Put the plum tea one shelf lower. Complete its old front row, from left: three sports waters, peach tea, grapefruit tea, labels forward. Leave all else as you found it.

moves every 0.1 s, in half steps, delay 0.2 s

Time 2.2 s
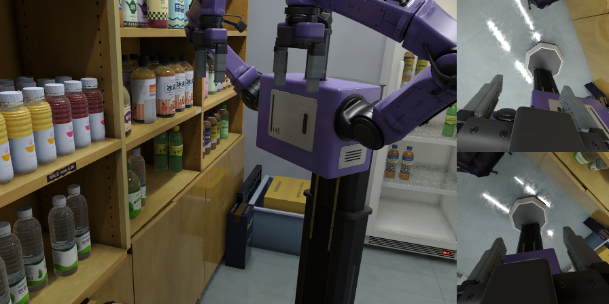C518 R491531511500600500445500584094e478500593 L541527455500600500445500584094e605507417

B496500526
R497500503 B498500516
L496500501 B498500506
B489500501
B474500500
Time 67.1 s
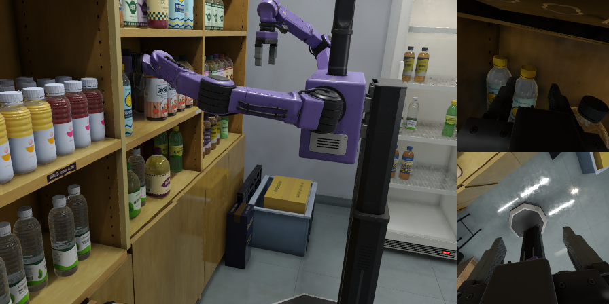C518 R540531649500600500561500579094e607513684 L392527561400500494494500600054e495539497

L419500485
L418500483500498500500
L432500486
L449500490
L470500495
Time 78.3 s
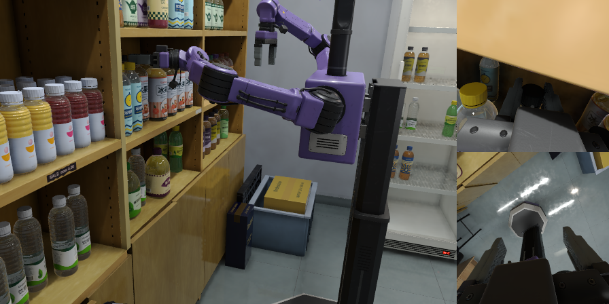C518 R540531649500600500561500579094e607513684 L421524579400500494494500600034e496531500

L519502493e500498511
L507508497
L502510499500498500521
L503508501
hold
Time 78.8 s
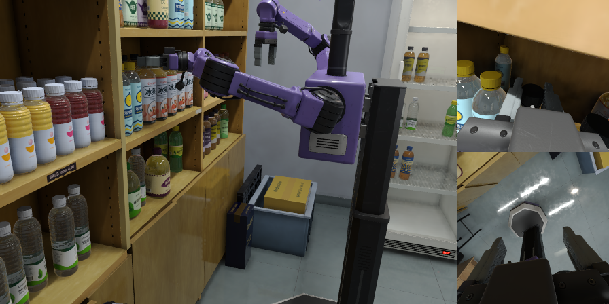C518 R540531649500600500561500579094e607513684 L426526577401500484484500599034e497528504

L502506499500500500500
hold
hold
hold
hold
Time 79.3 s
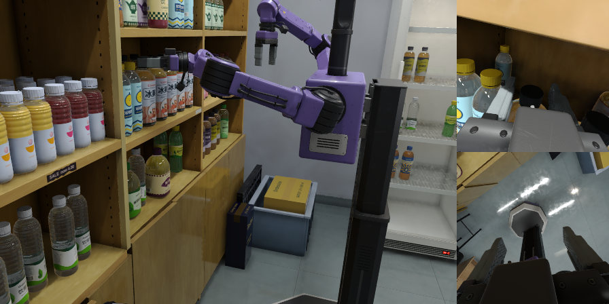C518 R540531649500600500561500579094e607513685 L426526577401500484484500599055e497528504

hold
hold
L497502499
L496504500
L496504500
hold
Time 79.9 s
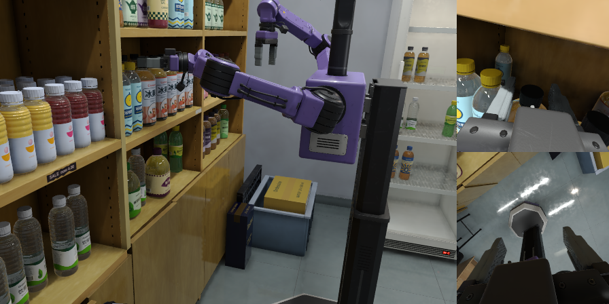C518 R540531649500600500561500579094e607513684 L426526577401500484484500599055e497528504

hold
hold
L514500503
L533500506
L559500509499502498500
L579502505500502496510
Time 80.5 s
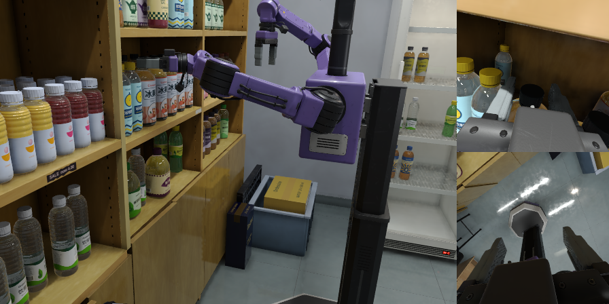C518 R540531649500600500561500579094e607513684 L426527577401500484484500599055e497528504

L582512489500508485500e508480467
L574522470501514476509e506496439
L565530457500520468500e505512416
L557532449501522465509e507520411
L557532449500522463500e511522409
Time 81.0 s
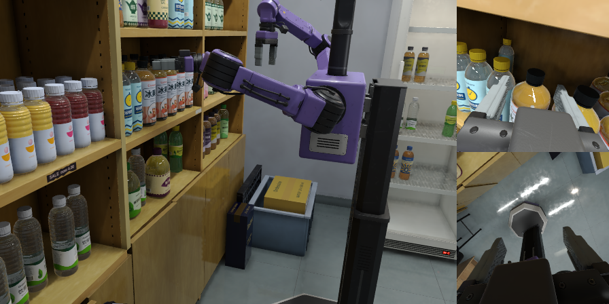C518 R540531650500600499561500579094e607513684 L440529577401506488488501599074e499524499

L558532451500522463508e513526415
L557530454499522466500e517528420
L554528457500520468503e519528428
L543524463500516472500
L532516472500512478500
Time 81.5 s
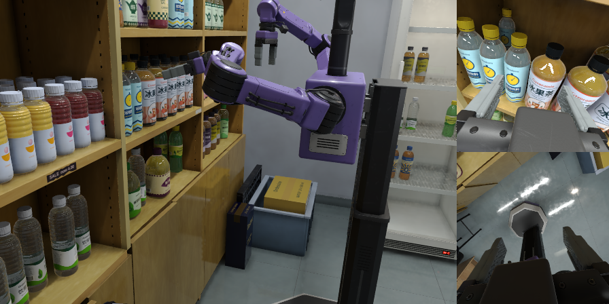C518 R540531649500600499561500579094e607513684 L452535567405531504505501600091e501529481

L519510484
hold
hold
hold
hold
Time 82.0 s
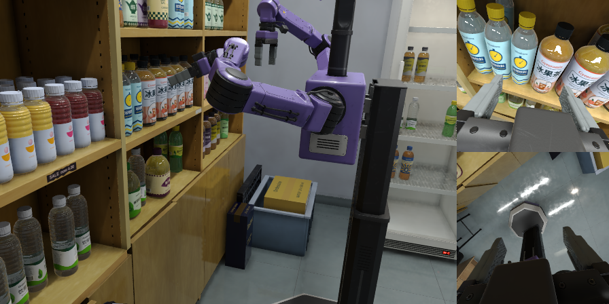C518 R540531649500600500561500579094e607513684 L459539561411543512513500599094e504532473

hold
hold
hold
hold
hold
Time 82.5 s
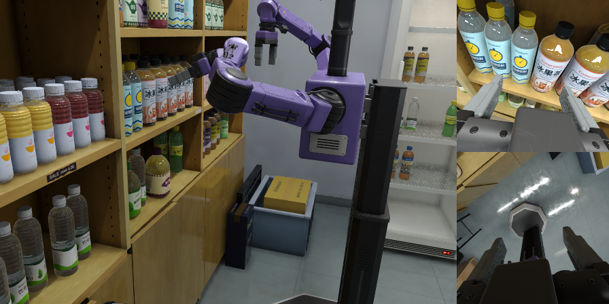C518 R540531649500600500561500579094e607513684 L459539561411544512513500599094e504532473

hold
hold
hold
hold
hold
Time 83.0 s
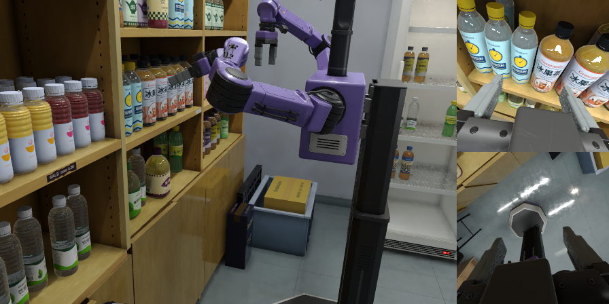C518 R540531649500600500561500579094e607513684 L459539561411544512513500599094e504532473

done
